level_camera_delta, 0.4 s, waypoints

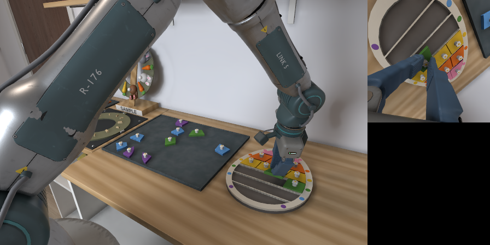R 237 438 585, -2 96 28, 12 -27 96, 13. Base. Camera 496, -3 43 90, 100 7 0

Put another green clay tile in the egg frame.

R499517499499501501496 B500500500
